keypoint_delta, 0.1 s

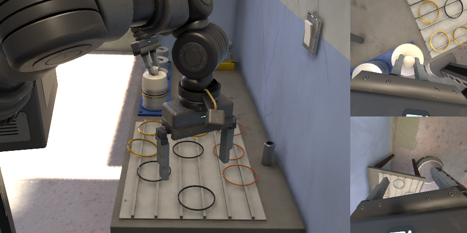R 43 394 559, 0 100 0, -90 0 -44, 110. L -70 540 1380, 34 91 -26, -60 0 -80, 28. Base. Camera 700, 1 47 88, 100 -2 0

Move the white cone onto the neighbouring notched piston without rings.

R500500500 L500489500508500511492500490 B500500500
